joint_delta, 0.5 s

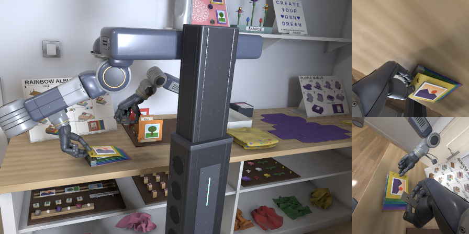R joints 19 56 -85 124 41 -81 34, 295 67 145, 1 0 -100, 47 88 1, 8, tips 18 30 106, 18 62 108, 7 44 66, -10 42 59, -21 40 53. L joints 75 64 -101 94 90 -92 88, 324 226 46, -47 -78 -42, -6 -45 89, 0, tips 14 -40 124, 23 -51 125, 8 -53 126, -10 -43 56, -22 -42 51. Torso joints 582. Base. Camera -763 532 556, 79 -53 -30, -54 -84 6

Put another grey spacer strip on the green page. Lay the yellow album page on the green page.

R310533510293548648324492t500502499i501495498m500500500r500500500l500500500 L512514498489510497475510t500507500i500492500m500492499r500501502l500501501 B500500500
